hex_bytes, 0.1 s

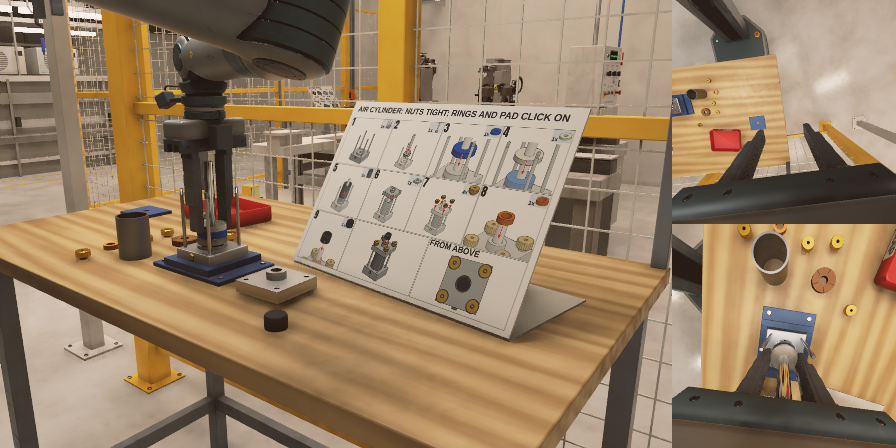R -207 221 909, 0 100 -1, 62 1 79, 47. L -640 -156 1346, 0 100 -1, -79 0 61, 70. Base. Camera 1140, 0 24 97, 100 1 0

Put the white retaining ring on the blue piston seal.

7F9801806800800800B6A8058017FE800800800739800800800
